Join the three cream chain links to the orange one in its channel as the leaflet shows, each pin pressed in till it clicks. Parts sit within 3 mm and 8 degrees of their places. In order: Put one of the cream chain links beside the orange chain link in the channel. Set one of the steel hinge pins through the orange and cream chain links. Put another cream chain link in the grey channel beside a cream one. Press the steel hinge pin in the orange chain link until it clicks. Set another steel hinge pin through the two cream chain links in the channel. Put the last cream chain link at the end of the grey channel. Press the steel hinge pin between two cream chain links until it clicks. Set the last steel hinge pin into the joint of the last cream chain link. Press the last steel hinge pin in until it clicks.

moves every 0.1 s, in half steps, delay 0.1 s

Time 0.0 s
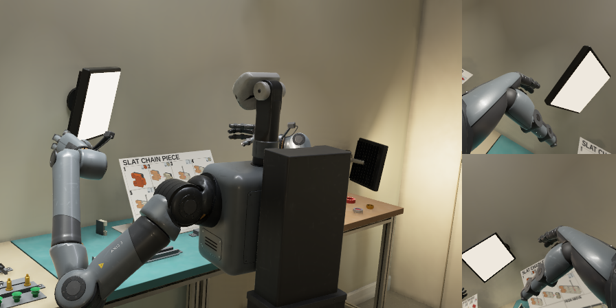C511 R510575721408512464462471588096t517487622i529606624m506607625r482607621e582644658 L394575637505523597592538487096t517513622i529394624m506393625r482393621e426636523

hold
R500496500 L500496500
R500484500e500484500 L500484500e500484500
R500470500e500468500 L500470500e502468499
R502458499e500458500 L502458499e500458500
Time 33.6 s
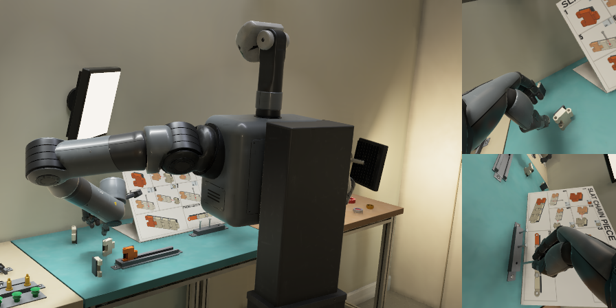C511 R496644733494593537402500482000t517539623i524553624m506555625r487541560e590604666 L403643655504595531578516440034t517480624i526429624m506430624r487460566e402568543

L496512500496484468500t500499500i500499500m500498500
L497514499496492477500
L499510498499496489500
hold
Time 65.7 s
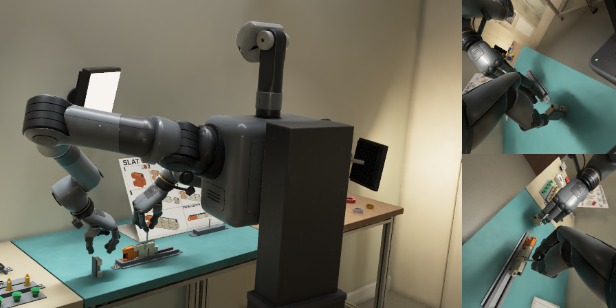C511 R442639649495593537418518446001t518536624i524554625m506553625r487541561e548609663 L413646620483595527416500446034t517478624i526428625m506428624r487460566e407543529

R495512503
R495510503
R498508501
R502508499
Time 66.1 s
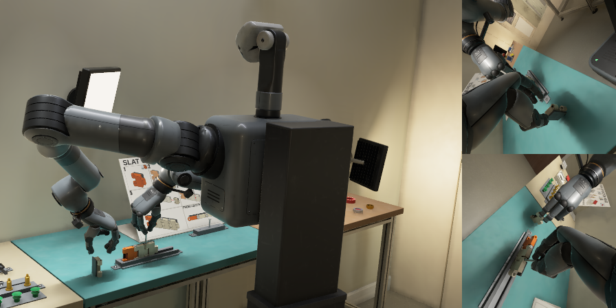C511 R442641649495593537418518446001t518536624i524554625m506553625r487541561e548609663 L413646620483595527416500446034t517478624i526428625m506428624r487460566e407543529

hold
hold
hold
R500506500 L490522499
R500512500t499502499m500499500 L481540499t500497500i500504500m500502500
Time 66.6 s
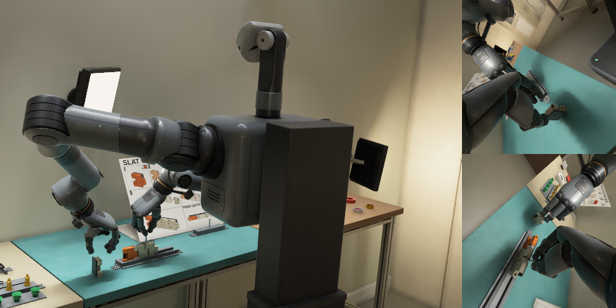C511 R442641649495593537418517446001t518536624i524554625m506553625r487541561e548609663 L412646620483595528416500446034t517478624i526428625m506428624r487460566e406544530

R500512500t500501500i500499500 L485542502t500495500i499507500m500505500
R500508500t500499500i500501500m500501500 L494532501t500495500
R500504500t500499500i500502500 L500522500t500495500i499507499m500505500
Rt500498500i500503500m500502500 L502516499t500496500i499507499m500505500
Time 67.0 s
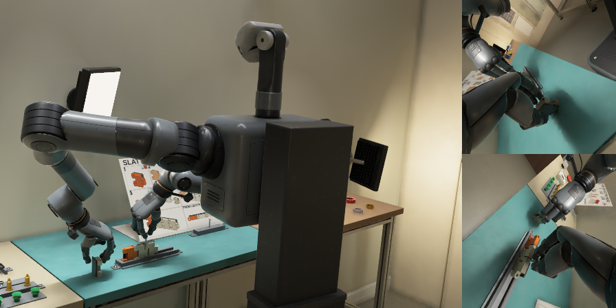C511 R442644649495593537418518446002t518535624i524555625m506554625r487541561e548610662 L410655620483595527416500446023t517473624i525435625m506433624r487460566e404548533

Rt500497500i500503500m500503500 Lt500496500m500505500
R500498500t500494500i501507500m500508500r500500501 Lt500496500i500504500m500505500
R500490500t500493500i501509500m500510500r500499503 L500500500t500495500m500505500
R501484502t500496500i501507500r500499504 Lt500501500i500499500m500505500
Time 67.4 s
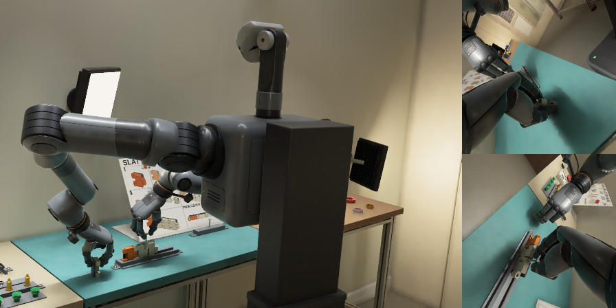C511 R442644649495593537418518446011t518531624i525560625m506559625r487541561e548610663 L410656620483595527416500446015t517470624i525439625m506438625r487460566e404549533

R507476508495498507500t499499500r500499504 Lt501496499i500501499m500501499
R511474515487496514500r500500503 Lt501492498i500503499m500502499r500500498
R515484522482496517500 Lt501487497i500505499m500503498r500500497
R514494524484498516500 Lt501489497
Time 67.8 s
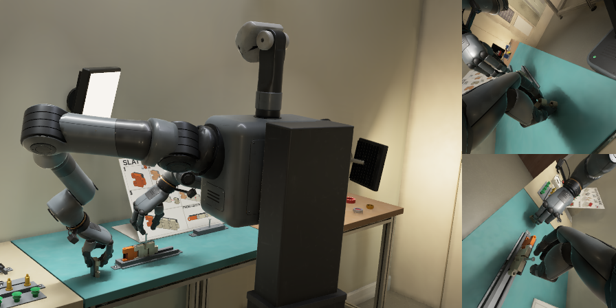C511 R443638652486595530418506443019t517529624i525565625m506565625r487540566e554610664 L410656620483595527416500446013t517469624i525439624m506439625r487460565e404549533

R509500516 Lt501489497i499506499m500505498r500500497
R502500503497498502500 Lr500500497
Lt501490497i499507498
Lr500500497
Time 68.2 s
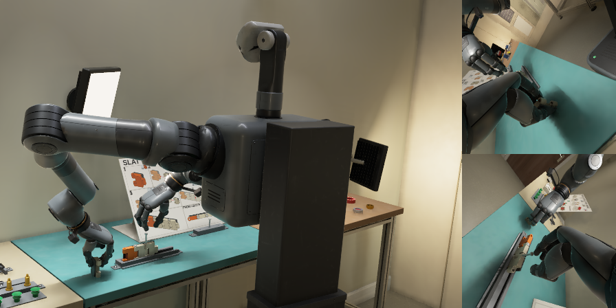C511 R444638654482595525418500442019t517529624i525565625m506565625r487540566e557611664 L410656620483595527416500446013t517468624i525440625m506439625r487460562e404549533

hold
R503504501
R503510501 Lr500499498
R502514499
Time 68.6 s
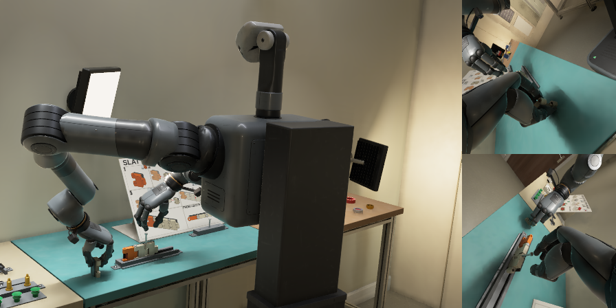C511 R444639654482595525418500442019t517529624i525565625m506565625r487540566e558611664 L410656620483595527416500446013t517469623i525440625m506439625r487460559e404549533

R500514500
R500516500 Lr500499499
R500518500
R500516500
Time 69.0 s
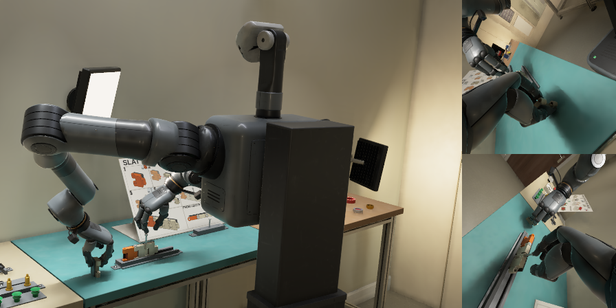C511 R444641653482595525418500442019t517529624i525564624m506565625r487540566e558612663 L410656620483595527416500446013t517469623i525440625m506439625r487458558e404549533

hold
Ri500502501
Ri500503501
R501508502
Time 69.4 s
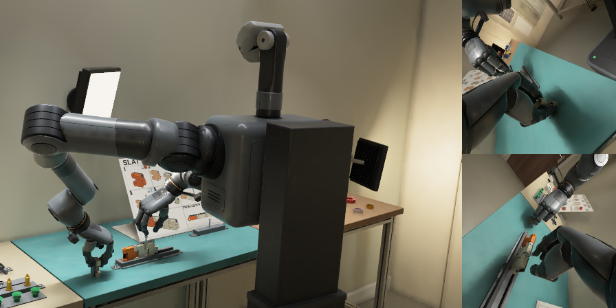C511 R444642653482595525418500442019t517529624i525563624m506565625r487540566e558612663 L410656620483595527416500446013t517469623i525440625m506439625r487458557e404549533

R500516500
R497526499i500504501
R498536501i500504501
R501540502i500505501
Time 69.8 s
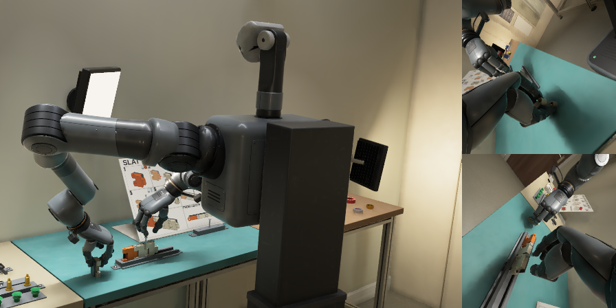C511 R444645653481595525418499442018t517529624i525563624m506565625r487540566e558613662 L410656620483595527416500446013t517469623i525440625m506439625r487458557e404549533

R501534502i501506501
R501528502
R500520500i501507502
hold
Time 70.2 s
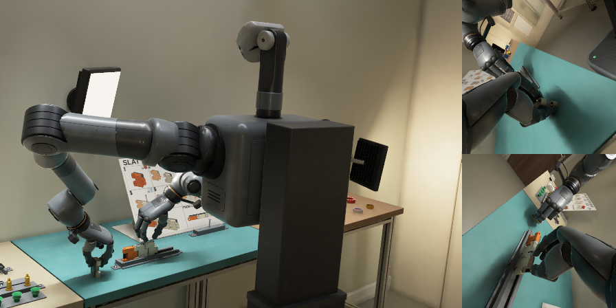C511 R444648653481595525418499442018t517529624i525562623m506565625r487540566e559613661 L410656620483595527416500446013t517469623i525440625m506439625r487458557e404549533

hold
Ri501509502
R502516503 L499496503
R501506502i501510503 L500474504500502500500
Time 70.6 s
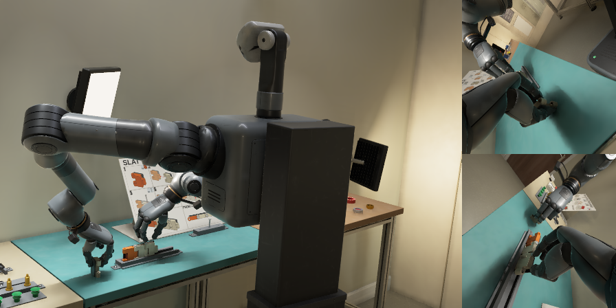C511 R444648653481595525418499442018t517529624i525563624m506565625r487540566e559613661 L410656620483595527416500446013t517469623i525440625m506439625r487458557e404548533

R501492502i501510503 L501450506498506501500
R500476500 L509438511495516503500
R501462502i500502500 L518436520491528505500
R512460516498502504500i500495499 L532436532491536508500
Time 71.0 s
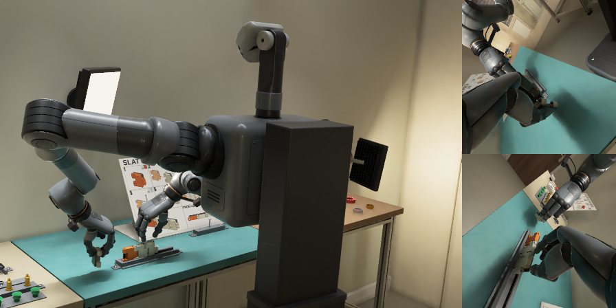C511 R444643653482595525418500442023t517529624i526572626m506565625r487540566e558612663 L412644623484595526410496457013t517469623i525440625m506439625r487458557e405544531

R522466536493504508500i499493498 L544438544493542511500
R539480561491506512500 L555448556495544512500
R550490580490508515500 L562460561497546511500e481506568
R556498590494510513500e572496501 L566474564497546511500
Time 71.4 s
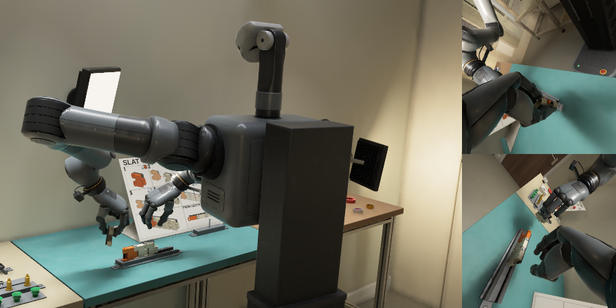C511 R450638663476595521417491445020t517529624i525566625m506565625r487540566e569611665 L422633632484595527402488485013t517469623i525440625m506439625r487458557e402545542

R558500594496510509500e564492500 L566486568498546508500
R559502595497512506500 L569498569498546505500
R556502595500512504500 L566508568499546503500
R559502595503514501500 L564520565496548498500
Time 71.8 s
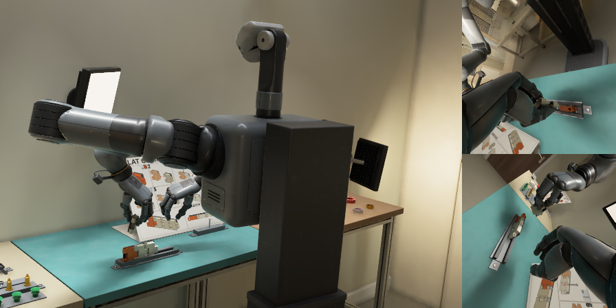C511 R462638683471593520413483453020t517529624i525566624m506565625r487540566e582608665 L438631647489595531404482520013t517469623i525440625m506439625r487458557e400550563

R558502594504514495500 L561530562494548494500
R556500595505514493500 L553542557496546489500e526544603
R555500593507516492500 L544548549496542484500
R553502589508516491500 L529548534496536484500
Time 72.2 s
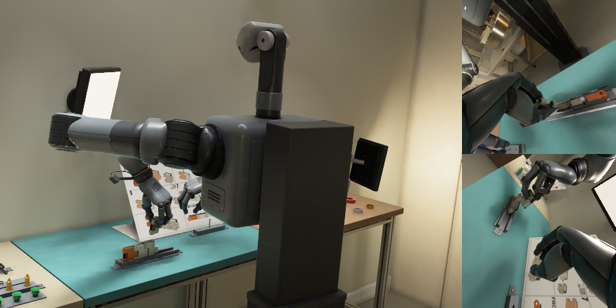C511 R477638707478594527408489463020t517529624i525566624m506565625r487540566e589604668 L452640661509596527418491557013t517469623i525440625m506439625r487458557e406561586

R550504584507514489500 L517546522497530483500
R542512570507512489500 L508542509497520486500
R532520553507510492500 L503534505499510489500
R522526534505508493500 L501520502499504494500
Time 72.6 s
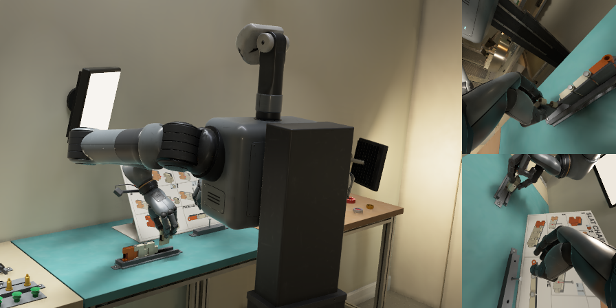C511 R486641723487593534404497472020t517529624i525566624m506565625r487540566e590601670 L455649665523595522428501570013t517469623i525440625m506439625r487458557e411570594

R513528518503506494500
R504518507
R500506500502500499500 L499500498501500502500
hold
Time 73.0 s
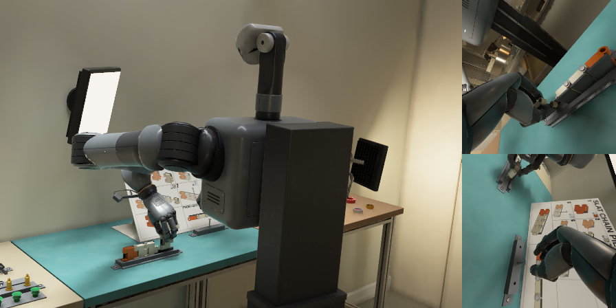C511 R488645726491593535403500474020t517529624i525566624m506565625r487540566e590601670 L455650665524595522429502570013t517469623i525440625m506439625r487458557e412571594

hold
R502512499 L495512496498500501500
R502524499 L490526494498500504500
R501530497 L493528495
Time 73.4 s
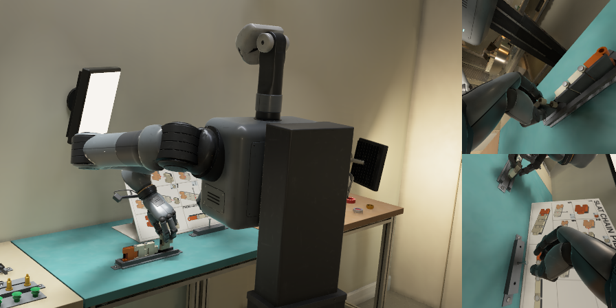C511 R488647726491593536403500474020t517529624i525566624m506565625r487540566e589602669 L454652664523595521429502570013t517469623i525440625m506439625r487458557e412572594

R499528498t500504499i500498500m500496499 L497518499
R500524500t500506499i500496500m500494499 L500510500
R500518500t500505500i500496500
R502512499t500504500i500495500m500495500
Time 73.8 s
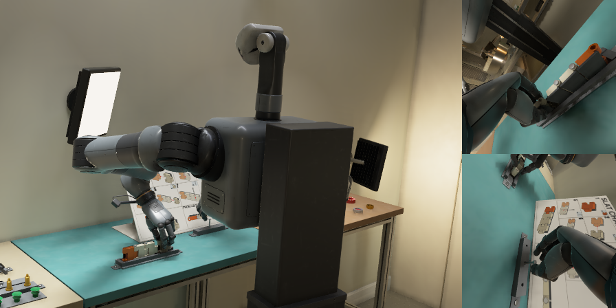C511 R488652725491593536403500474012t517532623i525563625m506561624r487540566e589604668 L454655664522595521429501570013t517469623i525440625m506439624r487458557e413574595

R500508500t500503500i500495500m500496500
Rt500504500i500495500m500496500
Rt500504500i500495500m500495500
Rt500499500i500495500m500501500
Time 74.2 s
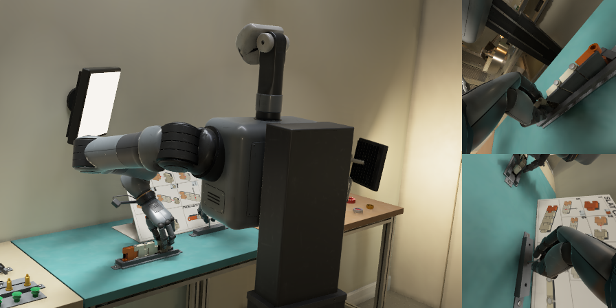C511 R488654725491593536403500474004t517536624i524557625m506556625r487540566e589604668 L454655664522595521429501570013t517469623i525440625m506439624r487458557e413574595

Ri500495500m500501500
Rt500504499i500499500m500498499
Rt501507499i500500499m500496499r500500498
Rt501506499r500500497
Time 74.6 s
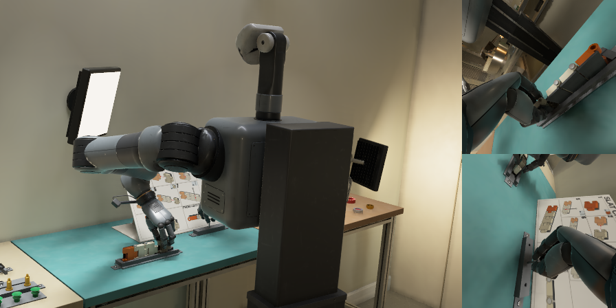C511 R488654725491593536403500474002t517536624i524554625m506556625r487540566e589604668 L454655664522595521429501570013t517469623i525440625m506439624r487458557e413574595

Ri500499499
R500498500r500500497 L499502498
R500492500r500501498 L494502494
R500486500t500504499 L490502490500498500500
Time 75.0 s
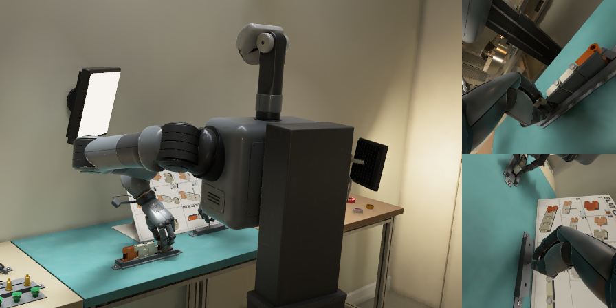C511 R488653725491593536403500474001t517537624i524554624m506556625r487541562e589604668 L453655663522595521429501570013t516469623i525440625m506439624r487458557e412573594

R500476500 L488502486
R500468500 L489502488
R498460501 L490502490
R497460499 L493502492
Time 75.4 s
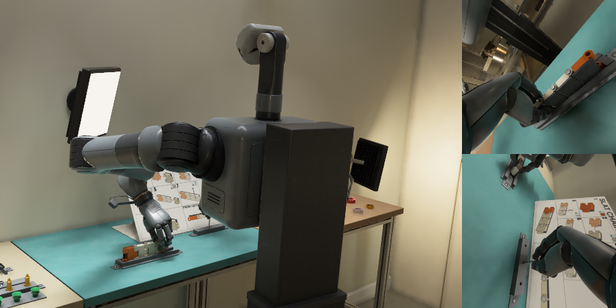C511 R488646725491593536403500474001t517537624i524554624m506556625r487541562e590602669 L451655661522595521428501570013t516469623i525440625m506439624r487458557e411573592

R500476500
hold
R500498500
hold
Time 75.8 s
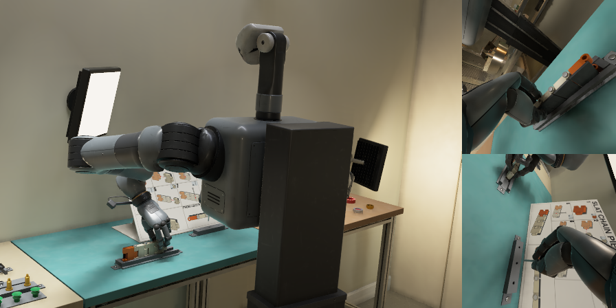C511 R488643725491593536403500474001t517537624i524554624m506556625r487541562e590601670 L451655661522595521428501570013t516469623i525440625m506439624r487458557e410573591

Lt501493498i500505498m500503499r500499499
Lt500498500i500502500m500501500r500500499
Lt500501500i500499500m500499500r500501500
Rt499503499i500499500m500496498r500500499 Lt500501500i500498500m500498500r500501501
Lt500501500i500498500m500498500
Lt500502500i500497500m500497500
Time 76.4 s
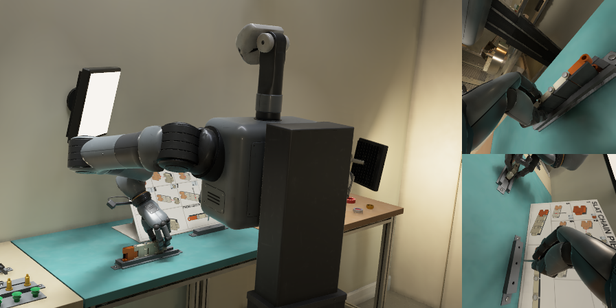C511 R488643725491593536403500474001t517537624i524554624m506556625r487541561e590601670 L451655661522595521428501570017t516471624i525438625m506437625r487458557e410573591

Lt500506500i501493500m500494500r500500501
Lt501508500i501490500m500491500r500501505
Lt501506500m500493500r500501505
Lr500501506
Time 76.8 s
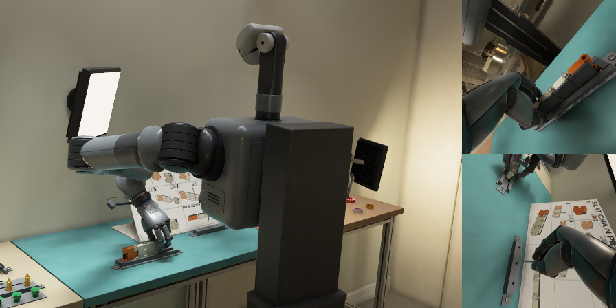C511 R488643725491593536403500474001t517537624i524554624m506555625r487541561e590601670 L451655661522595521428501570033t517478624i526429625m506429625r487459562e410573591

Lr500500505
Lr500500504
hold
L500498500
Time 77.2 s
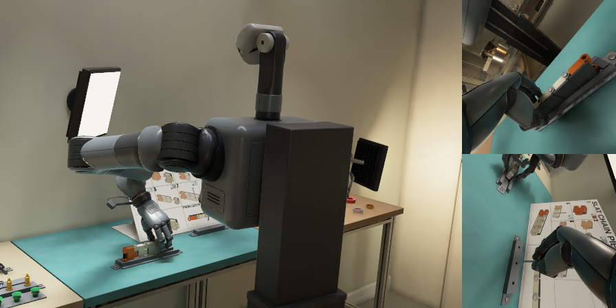C511 R488643725491593536403500474001t517537624i524554624m506555625r487541561e590601670 L451655661522595521428501570034t517479624i526428625m506428625r487460566e410573591

hold
L500492500
L500484500
L500474500e496482500
L497464499t500502500i500498500m500498500
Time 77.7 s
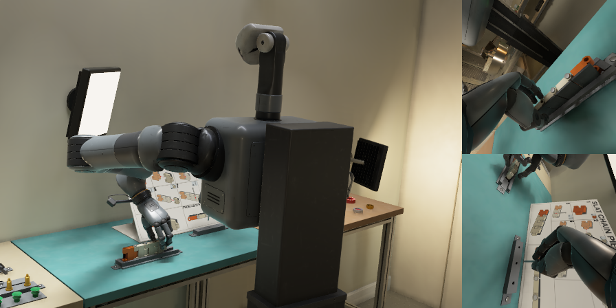C511 R488643725491593536403500474001t517537624i524554624m506555625r487541561e590601670 L451651661522595521428501570034t517479624i526428625m506428625r487459566e410571591

L497456499501498502500t500505500i501495500m500494500
R499496498 L497452499500494504500t500505500
R493478488499498503500 L495458498501484511500
R485458474497496506500 L494464497504472516500m500499500
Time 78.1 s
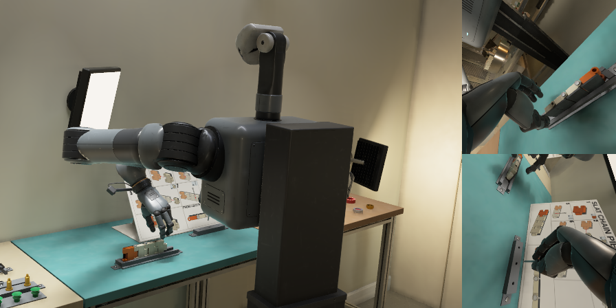C511 R488641724490593535404499473001t517537624i524554624m506555625r487541561e590600670 L450642661516596523424497565044t517483624i526423625m506422625r487459566e407565588

R474450450496492509500 L486462496507460517500e478452457
R461454428494488513500 L476460495508454514500
R452464415491488512500 L463462496507450508500
R447472411490488510500 L452470497506448503500
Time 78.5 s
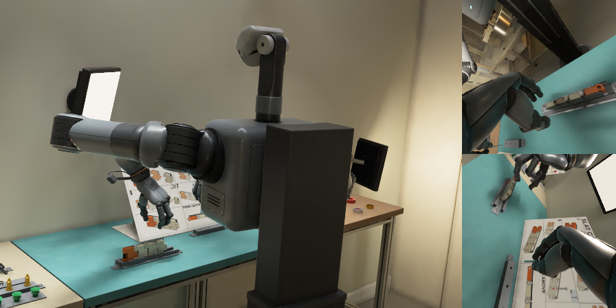C511 R479631710480593530406490467001t517537624i524554624m506555625r487541561e590602669 L444634660497595530408486536045t517484624i526423625m506422625r487459566e403556577

R446484409492486509500 L443480498505446497500
R444488405492486507500 L441488497507446492500
R445492403493488504500 L440494495506448490500e493488447
R445494403497490502500 L438498496505450488500e496486456
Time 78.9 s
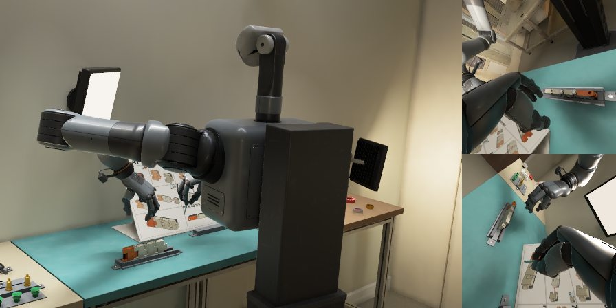C511 R467629689473594522411484458001t517537624i524554624m506555625r487541561e585605668 L431630660489594531401490496045t517484624i526423625m506422625r487459566e400553564

R442496402503490498500 L439504498505448488500
R442500402508492493500 L442508499505450488500
R445502407514494488500 L448506497506454490500
R450504411519494485500 L452500497508458493500
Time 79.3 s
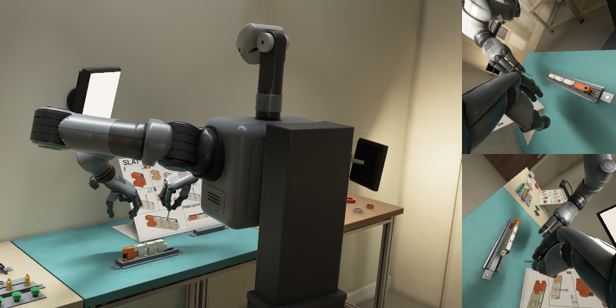C511 R453629666478594527413493452001t517537624i524554624m506555625r487541561e572609668 L416631659486594530411500455045t517484624i526423625m506422625r487459566e400552556

R458512427522496485500t499505499 L461494497507466496500
R470522448520500486500 L473490497506474499500
R484528468516500488500 L486492499504486500500
R493528483512500493500
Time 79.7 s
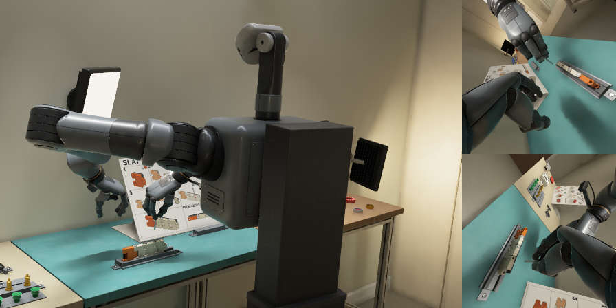C511 R448633656486590540413509451001t516537624i524554624m506556625r487541561e559609667 L411630659482594531419504442045t517484624i526423625m506422625r487459566e400550551

R497518495505500497500t500505498 L501500502
L501500502500500500500
hold
hold
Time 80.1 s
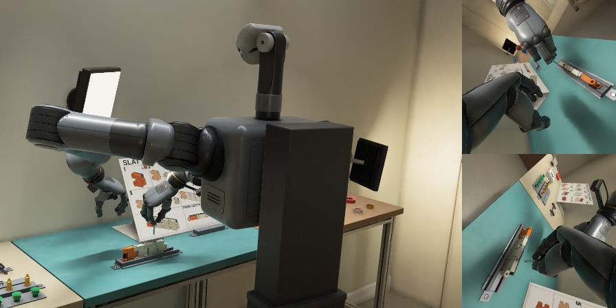C511 R448635656487590541413510451001t516537623i524554624m506556625r487541561e558610667 L411630659482594531419504442045t517484624i526423625m506422625r487459566e400550551

R509508495490500494500
R514516492482500489500
R510516497486500492500
R501510502
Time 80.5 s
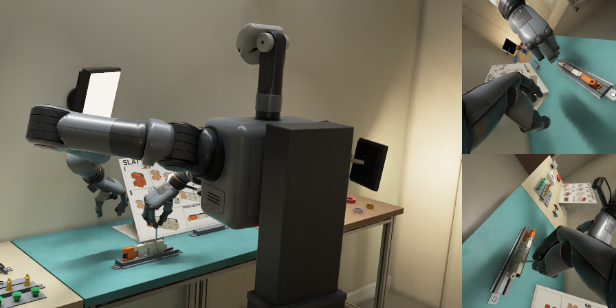C511 R450638654492594533414510450001t516537623i524554624m506556625r487541561e558610666 L411630659482594531419504442045t517484624i526423625m506422625r487459566e400550551

R497506502
hold
hold
hold
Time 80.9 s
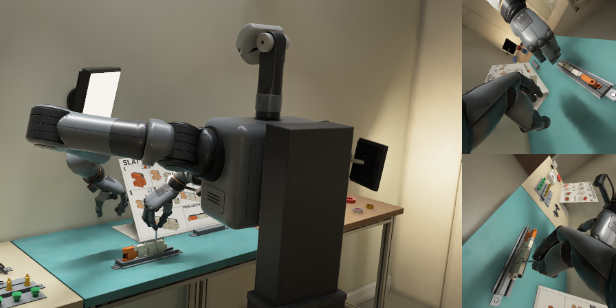C511 R449639655492594533414510450001t516537623i524554624m506556625r487541561e558610666 L411630659482593531419504442045t517484624i526423625m506422625r487459566e400550551

R499504503
R498508504
R495510503
R494510501
R498508501
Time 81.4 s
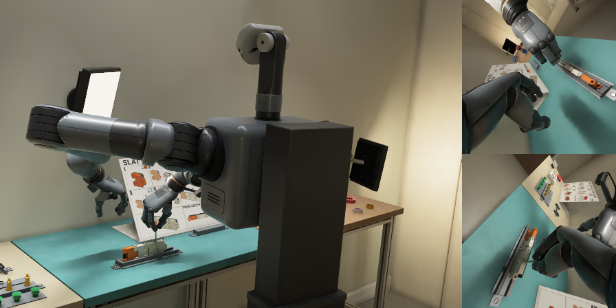C511 R448640655492594533414510450001t516537623i524554624m506556625r487541561e558610666 L411630659482593531419504442045t517484624i526423625m506422625r487459566e400550551

R500506500t501505499r500500499
R502504499
hold
hold
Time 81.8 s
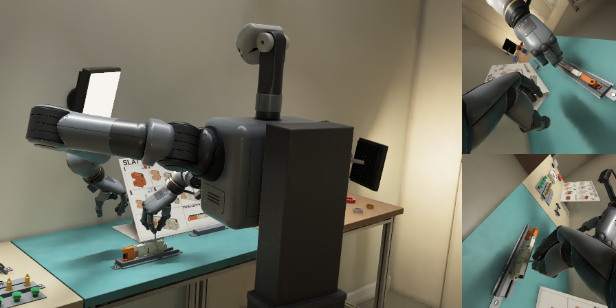C511 R448642655492594533414510450001t517537624i524554624m506556625r487541560e558610666 L411630659482593531419504442045t517484624i526423625m506422625r487459566e400550551

Rt500504499
R500502500r500500501
R501506502
R501510502t500503499m500497499
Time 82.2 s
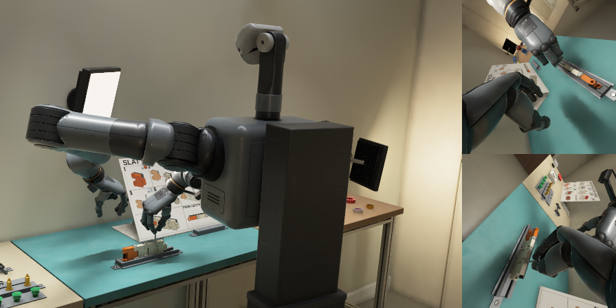C511 R448642655492594533414510450001t517537624i524554624m506556625r487541560e558611666 L411630659482594531419504442045t517484624i526423625m506422625r487459566e400550551

R500510500t500501500i500500499m500499500r500500499
R502508499t500499500i500501500m500501500r500500499
Rt500499500i500502500m500501500
R500502500t500498500i500502501m500502500
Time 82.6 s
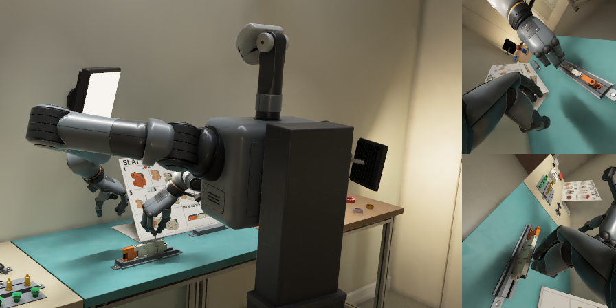C511 R449644655492594533414510450003t517536624i524555624m506557625r487541560e559611665 L411630659482594531419504442045t517484624i526423625m506422625r487459566e400550551

Rt500498500i500503501m500503500
R500498500t500494499i501506500m500506499r500500501
R500492500t500493500i501508500m500507500r500499504
R501484502t500495500r500499505
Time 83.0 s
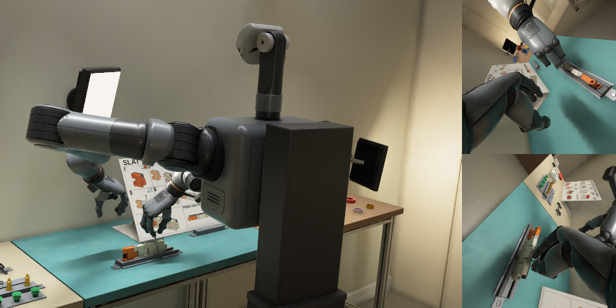C511 R448644655492594533414510450010t517532624i525559625m506561624r487541560e558611665 L411630659482594531419504442045t517484624i526423625m506422625r487459566e400550551

R505474504m500503500r500499505
R509468511i500502500
R510478517r500500502
R513494518
